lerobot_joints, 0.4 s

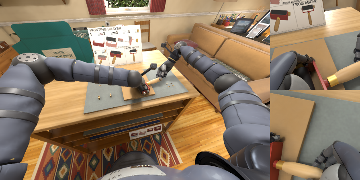R joints 77 41 -69 60 106 -96 32, 554 -238 55, -71 47 -53, 66 17 -73, 12, tips 15 28 124, 15 65 125, 7 44 64, -9 40 58, -21 40 52. L joints 99 8 -106 102 47 -67 132, 525 -121 52, 12 -46 -88, -97 -24 -1, 96, tips 17 23 118, 23 -105 124, 6 -100 127, -12 -110 120, -27 -100 104. Torso joints 613. Head -8 49. Camera 116 -10 464, 66 -10 -75, -14 -99 0
{"right_j1.pos": 76.5, "right_j2.pos": 41.0, "right_j3.pos": -69.0, "right_j4.pos": 59.6, "right_j5.pos": 105.8, "right_j6.pos": -96.5, "right_j7.pos": 32.1, "right_grip.pos": 12, "right_thumb_x.pos": 15.4, "right_thumb_y.pos": 27.6, "right_thumb_z.pos": 124.0, "right_index_x.pos": 15.3, "right_index_y.pos": 65.1, "right_index_z.pos": 125.3, "right_middle_x.pos": 6.5, "right_middle_y.pos": 43.8, "right_middle_z.pos": 64.1, "right_ring_x.pos": -9.4, "right_ring_y.pos": 40.3, "right_ring_z.pos": 57.7, "right_little_x.pos": -21.2, "right_little_y.pos": 40.4, "right_little_z.pos": 52.3, "left_j1.pos": 98.5, "left_j2.pos": 8.2, "left_j3.pos": -106.3, "left_j4.pos": 102.2, "left_j5.pos": 47.3, "left_j6.pos": -67.2, "left_j7.pos": 132.3, "left_grip.pos": 100, "left_thumb_x.pos": 16.5, "left_thumb_y.pos": 23.0, "left_thumb_z.pos": 118.3, "left_index_x.pos": 22.6, "left_index_y.pos": -105.4, "left_index_z.pos": 124.4, "left_middle_x.pos": 5.6, "left_middle_y.pos": -99.5, "left_middle_z.pos": 126.7, "left_ring_x.pos": -11.6, "left_ring_y.pos": -109.6, "left_ring_z.pos": 120.0, "left_little_x.pos": -27.3, "left_little_y.pos": -100.4, "left_little_z.pos": 104.3, "t1.pos": 612.6, "pan.pos": -8.3, "tilt.pos": 48.7}

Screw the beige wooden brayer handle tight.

{"right_j1.pos": 67.6, "right_j2.pos": 54.2, "right_j3.pos": -61.6, "right_j4.pos": 80.7, "right_j5.pos": 105.1, "right_j6.pos": -74.4, "right_j7.pos": 25.0, "right_grip.pos": 17, "right_thumb_x.pos": 15.1, "right_thumb_y.pos": 23.6, "right_thumb_z.pos": 124.1, "right_index_x.pos": 15.7, "right_index_y.pos": 68.9, "right_index_z.pos": 125.6, "right_middle_x.pos": 6.5, "right_middle_y.pos": 43.8, "right_middle_z.pos": 65.9, "right_ring_x.pos": -9.4, "right_ring_y.pos": 40.3, "right_ring_z.pos": 58.7, "right_little_x.pos": -20.6, "right_little_y.pos": 39.9, "right_little_z.pos": 52.8, "left_j1.pos": 98.0, "left_j2.pos": 8.3, "left_j3.pos": -106.4, "left_j4.pos": 101.8, "left_j5.pos": 47.7, "left_j6.pos": -66.8, "left_j7.pos": 132.2, "left_grip.pos": 99, "left_thumb_x.pos": 12.6, "left_thumb_y.pos": 3.1, "left_thumb_z.pos": 123.3, "left_index_x.pos": 20.3, "left_index_y.pos": -78.6, "left_index_z.pos": 129.6, "left_middle_x.pos": 4.4, "left_middle_y.pos": -96.9, "left_middle_z.pos": 126.9, "left_ring_x.pos": -11.0, "left_ring_y.pos": -98.1, "left_ring_z.pos": 123.1, "left_little_x.pos": -24.4, "left_little_y.pos": -102.2, "left_little_z.pos": 102.9, "t1.pos": 611.9, "pan.pos": -8.3, "tilt.pos": 48.7}
